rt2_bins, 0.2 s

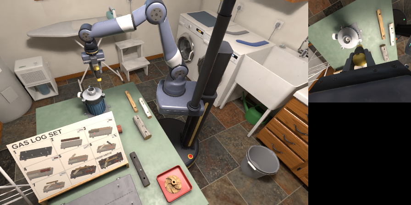R 534 89 1134, 0 1 -100, -92 -39 0, 31. Base. Camera 197 848 1724, 0 -68 -74, -100 -4 5

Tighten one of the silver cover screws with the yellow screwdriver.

0 128 129 128 128 128 215 205 128 128 128
